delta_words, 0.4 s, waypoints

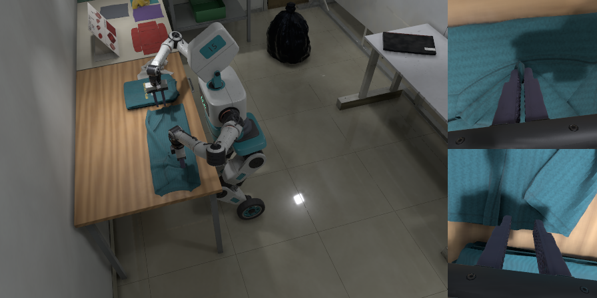R -474 1510 1714, 0 100 0, -97 0 -25, 34. L -308 1552 1250, -1 100 1, 25 1 -97, 7. Base. Camera 1580, -4 75 66, 100 5 0

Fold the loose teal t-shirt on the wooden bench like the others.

R left 5 down 30 near 39 tipaway 0 L right 0 tipnear 1 open 1 B499500500
